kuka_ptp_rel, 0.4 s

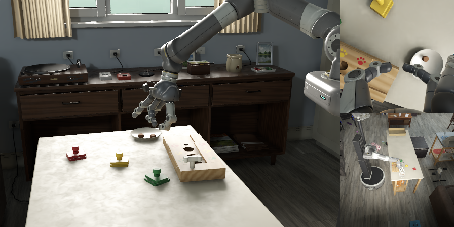R joints 62 66 60 99 128 -50 -85, 655 -158 75, 24 14 -96, 51 -86 0, 25, tips 0 -25 158, 30 125 157, 0 23 160, -30 120 161. Torso joints 780. Base. Camera 676 1216 563, -5 -95 -30, -100 5 0

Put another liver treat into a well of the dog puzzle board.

PTP_REL {A1 -0.75, A2 9.05, A3 2.03, A4 -16.71, A5 5.67, A6 -8.98, A7 -15.11}
SET_ring({ring_x 0.0, ring_y -1.7, ring_z 1.5})
